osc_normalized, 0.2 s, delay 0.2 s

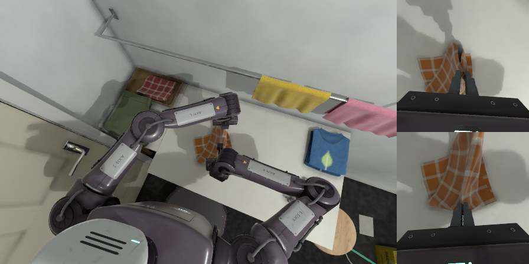R 367 -111 97, 35 9 -93, 24 -97 0, 2. L 534 -108 139, 0 0 -100, 24 -97 0, 10. Base. Camera 215 -129 988, 29 16 -94, 23 -97 -9

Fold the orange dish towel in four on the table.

[0.000, 0.002, 0.002, 0.000, 0.000, 0.000, 1.00, 0.000, 0.000, 0.000, 0.000, 0.000, 0.000, 0.98, 0.000, 0.000, 0.000]
